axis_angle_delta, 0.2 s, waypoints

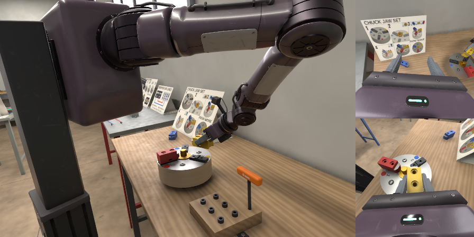R 370 -88 933, -10 81 -57, 99 12 1, 36. L 446 366 1140, 67 -48 -57, -58 -81 0, 70. Base. Camera -198 -628 1232, 63 73 -26, 74 -67 -10

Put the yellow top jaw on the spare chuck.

right position: -2.9 -0.4 -0.8; rotation: -0.01 0.00 1.00 4.5; gripper: 2.6
left position: 0.0 0.0 0.0
base: 0.0 0.0 0.0
